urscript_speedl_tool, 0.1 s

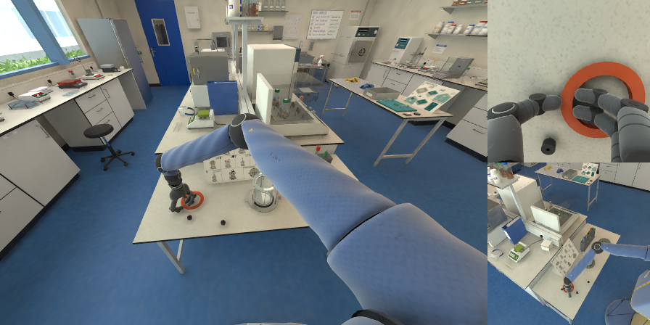R -352 832 575, 0 100 0, 63 0 77, 18, tips 0 -23 158, 15 19 159, -15 18 160. Base. Camera 1634, 0 65 76, 100 0 0

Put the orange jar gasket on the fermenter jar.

speedl(in_tool([0.000, -0.001, -0.014, 0.00, 0.00, 0.00]), a=5)
rq_move(251)
set_thumb([0.000, 0.000, 0.000])
set_index([0.000, 0.000, 0.000])
set_middle([0.000, 0.000, 0.000])
set_base([0.000, 0.000, 0.00])
